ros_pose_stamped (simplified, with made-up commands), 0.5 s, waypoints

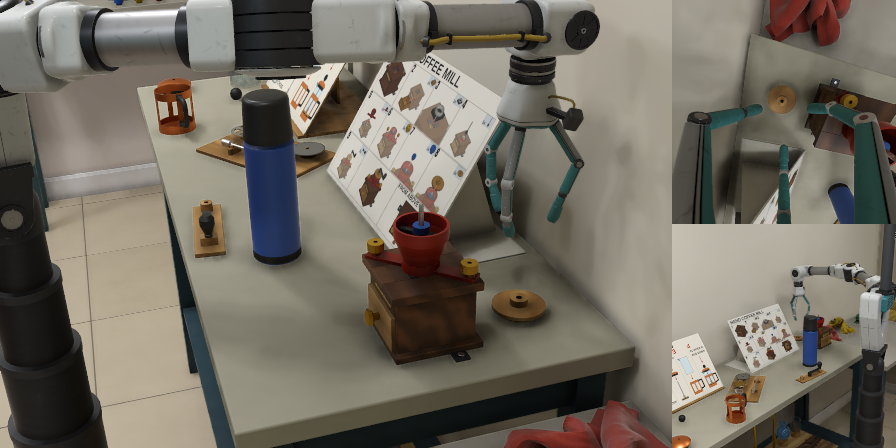R 650 -480 159, -2 0 -100, -90 43 1, 79, tips 0 -44 199, 40 23 199, -41 23 199. Base. Camera -64 -1376 733, 38 80 -46, 89 -44 -4
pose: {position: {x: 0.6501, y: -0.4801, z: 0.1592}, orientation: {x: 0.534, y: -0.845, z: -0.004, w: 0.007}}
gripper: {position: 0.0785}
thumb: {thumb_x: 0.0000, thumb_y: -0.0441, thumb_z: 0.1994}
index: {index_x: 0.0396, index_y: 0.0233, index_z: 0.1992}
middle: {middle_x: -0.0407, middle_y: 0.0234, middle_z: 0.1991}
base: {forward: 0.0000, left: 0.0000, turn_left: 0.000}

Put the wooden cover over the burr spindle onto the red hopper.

pose: {position: {x: 0.6538, y: -0.4837, z: 0.0701}, orientation: {x: 0.537, y: -0.844, z: 0.001, w: 0.003}}
gripper: {position: 0.0426}
thumb: {thumb_x: 0.0000, thumb_y: -0.0269, thumb_z: 0.1994}
index: {index_x: 0.0251, index_y: 0.0144, index_z: 0.1993}
middle: {middle_x: -0.0254, middle_y: 0.0149, middle_z: 0.1992}
base: {forward: 0.0001, left: 0.0002, turn_left: 0.000}
